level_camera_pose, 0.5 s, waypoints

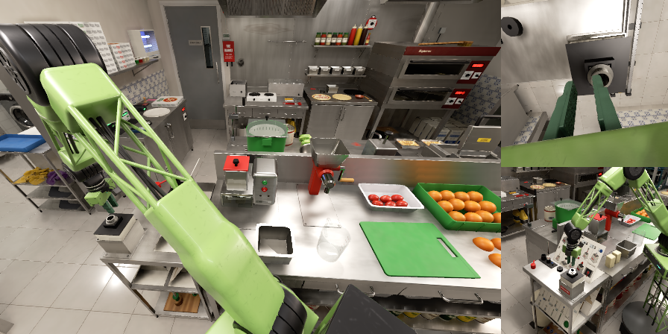R -608 654 556, 2 100 2, 8 2 -100, 24. Camera 871, 0 60 80, 100 0 0
R348664389502600502508502400024

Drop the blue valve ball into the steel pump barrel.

R361663422508598517566507426024
